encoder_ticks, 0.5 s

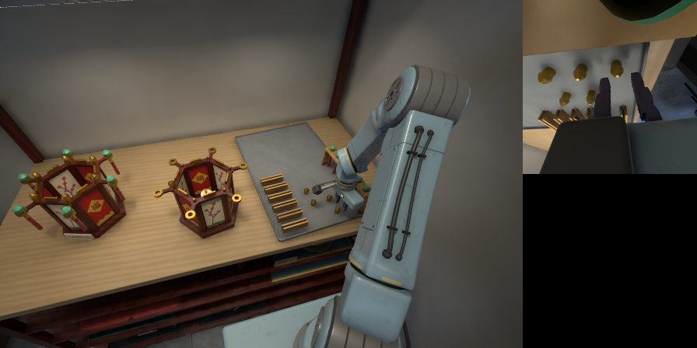R joints 38 45 12 114 -29 27 64, 468 -229 57, 0 0 -100, -98 -18 0, 28. Torso joints 579. Base. Camera 18 164 747, 67 -18 -72, -25 -97 0
2485,2558,2187,3342,1714,2359,2774,28,579,0,0,2048

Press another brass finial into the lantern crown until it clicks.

2467,2599,2162,3341,1717,2309,2797,24,579,0,0,2048
